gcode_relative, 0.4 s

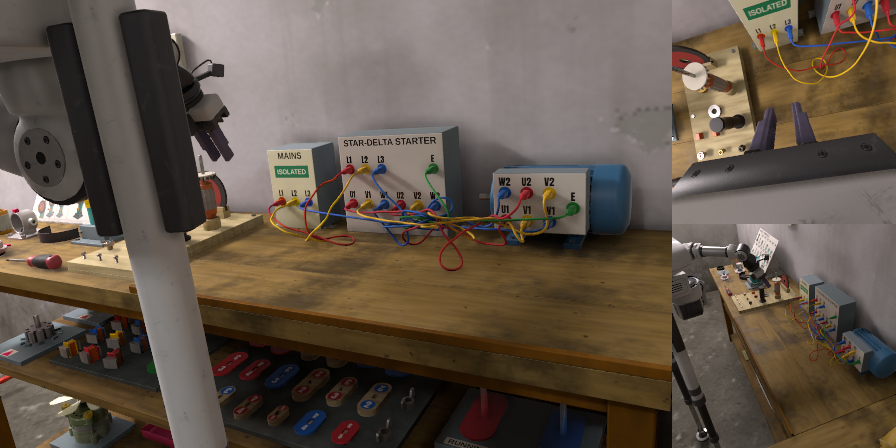R 695 61 217, 48 -14 -86, -29 -96 -1, 24. Base. Camera -287 -426 343, 93 26 -26, 24 -97 -11

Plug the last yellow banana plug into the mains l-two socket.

M2
